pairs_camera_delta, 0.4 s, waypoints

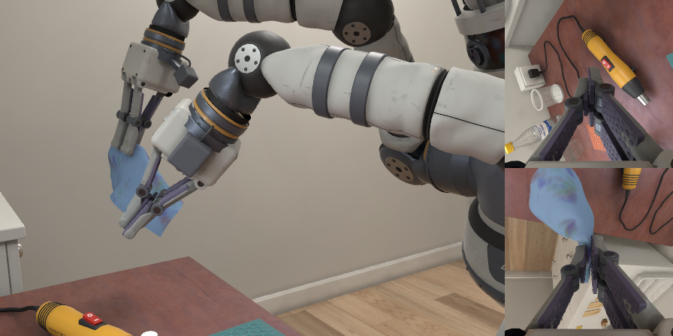R -191 -41 862, -35 93 12, -60 -13 -79, 5. L -136 57 646, -63 71 30, 77 61 17, 0. Camera 1130, -1 -98 -20

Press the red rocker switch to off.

R: rotation rx=+0.0 ry=+0.0 rz=-0.1 grip=-5 | L: position x=-57 y=+71 z=+20 rotation rx=-12.5 ry=+5.3 rz=+7.6
